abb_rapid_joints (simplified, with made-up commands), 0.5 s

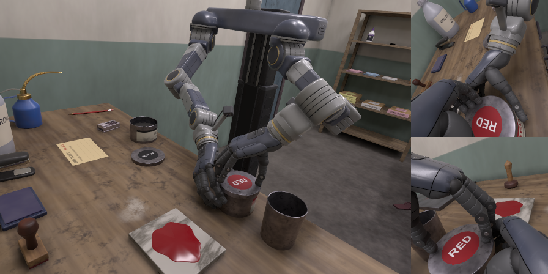R joints -32 61 -60 34 35 -16 80, 531 376 913, -10 81 -58, 98 19 9, 90, tips 15 -9 124, 21 96 126, 4 96 125, -12 95 121, -27 93 108. L joints 63 69 -60 64 91 -89 -63, 525 392 961, 0 -1 -100, -53 85 -1, 68, tips 15 -4 125, 21 -88 125, 4 -88 125, -13 -88 121, -27 -90 109. Torso joints 580. Camera 966 651 1280, -69 -60 -41, -69 71 11
T_ROB_R: MoveAbsJ [-31.5,61.2,-60.1,33.7,34.6,-15.8,79.5], v10, fine, tool0;
T_ROB_R: g_MoveTo 89.7;
T_ROB_R: Set_thumb [14.6,-8.6,123.7];
T_ROB_R: Set_index [20.8,96.3,125.5];
T_ROB_R: Set_middle [4.0,95.9,125.4];
T_ROB_R: Set_ring [-12.4,95.1,121.5];
T_ROB_R: Set_little [-27.3,92.7,107.9];
T_ROB_L: MoveAbsJ [63.4,68.6,-60.3,64.1,90.8,-88.6,-63.4], v10, fine, tool0;
T_ROB_L: g_MoveTo 68.4;
T_ROB_L: Set_thumb [15.2,-4.3,124.5];
T_ROB_L: Set_index [20.9,-87.6,125.5];
T_ROB_L: Set_middle [3.8,-87.9,125.0];
T_ROB_L: Set_ring [-12.6,-87.9,121.5];
T_ROB_L: Set_little [-27.2,-89.7,109.0];
Set_torso [580.4];

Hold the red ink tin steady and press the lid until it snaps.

T_ROB_R: MoveAbsJ [-31.9,61.3,-60.0,33.1,34.5,-15.6,79.6], v10, fine, tool0;
T_ROB_R: g_MoveTo 70.4;
T_ROB_R: Set_thumb [15.7,7.9,126.2];
T_ROB_R: Set_index [20.6,88.7,126.4];
T_ROB_R: Set_middle [4.1,93.0,125.5];
T_ROB_R: Set_ring [-12.5,91.1,121.5];
T_ROB_R: Set_little [-28.3,92.7,107.9];
T_ROB_L: MoveAbsJ [63.4,68.4,-60.4,64.1,90.8,-88.5,-63.5], v10, fine, tool0;
T_ROB_L: g_MoveTo 54.4;
T_ROB_L: Set_thumb [15.0,-13.2,124.6];
T_ROB_L: Set_index [20.9,-83.6,125.5];
T_ROB_L: Set_middle [3.8,-85.9,125.0];
T_ROB_L: Set_ring [-12.6,-87.1,121.4];
T_ROB_L: Set_little [-27.2,-89.7,109.3];
